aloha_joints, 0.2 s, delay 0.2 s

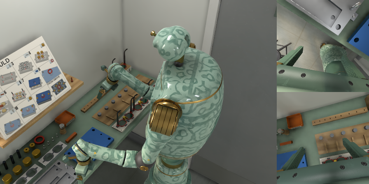R joints 12 -5 -4 114 30 -125 62, 452 -231 1027, 40 -14 -91, -34 -94 0, 110. L joints 10 -5 9 97 41 -131 38, 387 263 910, 0 0 -100, 0 -100 0, 110. Torso joints 499. Base. Camera -93 1138 2321, 18 -73 -66, -97 -26 1
[0.174, -0.091, 0.158, 1.689, 0.720, -2.292, 0.663, 1.00, 0.208, -0.081, -0.073, 1.982, 0.528, -2.190, 1.091, 1.00, 0.499, 0.000, 0.000, 0.000]

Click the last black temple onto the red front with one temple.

done
